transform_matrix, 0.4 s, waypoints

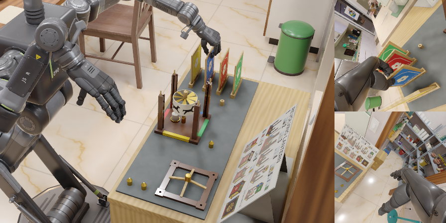R 415 -359 1366, 0 0 -100, 100 0 0, 96, tips 15 -12 123, 21 106 124, 4 106 125, -13 107 122, -28 104 102. L 474 544 1003, 0 26 -97, -100 1 0, 2, tips 15 -38 124, 24 -55 126, 7 -55 125, -10 -40 65, -21 -39 59. Base. Camera 867 -1164 2119, -25 73 -64, 94 35 3
right matrix: 0.000 1.000 -0.002 0.415 1.000 0.000 0.000 -0.359 0.000 -0.002 -1.000 1.366; gripper: 0.096; thumb: 0.015 -0.012 0.123; index: 0.021 0.106 0.124; middle: 0.004 0.106 0.125; ring: -0.013 0.107 0.122; little: -0.028 0.104 0.102
left matrix: -0.008 -1.000 0.003 0.474 -0.967 0.009 0.256 0.544 -0.256 -0.001 -0.967 1.003; gripper: 0.002; thumb: 0.015 -0.038 0.124; index: 0.024 -0.055 0.126; middle: 0.007 -0.055 0.125; ring: -0.010 -0.040 0.065; little: -0.021 -0.039 0.059
base: 0.000 0.000 0.000

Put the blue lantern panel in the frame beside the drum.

right matrix: 0.000 1.000 -0.001 0.415 1.000 0.000 0.000 -0.359 0.000 -0.001 -1.000 1.366
left matrix: -0.008 -1.000 0.003 0.474 -0.967 0.009 0.256 0.544 -0.256 -0.001 -0.967 1.012; gripper: 0.000; thumb: 0.016 -0.047 0.121; index: 0.023 -0.052 0.124; middle: 0.006 -0.051 0.124; ring: -0.010 -0.040 0.061; little: -0.021 -0.039 0.056
